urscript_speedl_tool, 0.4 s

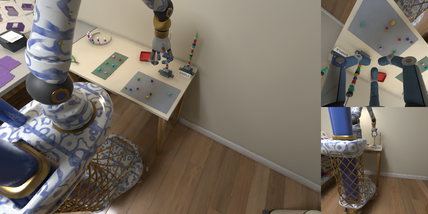R 26 526 608, 0 100 0, -95 0 33, 20, tips 0 -18 132, 16 9 132, -16 9 132. Base. Camera 1479, 5 84 54, 100 -6 0

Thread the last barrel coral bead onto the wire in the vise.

speedl(in_tool([0.116, 0.015, 0.194, 0.00, -0.01, 0.66]), a=5)
rq_move(219)
set_thumb([0.000, 0.000, 0.000])
set_index([0.000, 0.000, 0.000])
set_middle([0.000, 0.000, 0.000])
set_base([0.000, 0.000, 0.000])
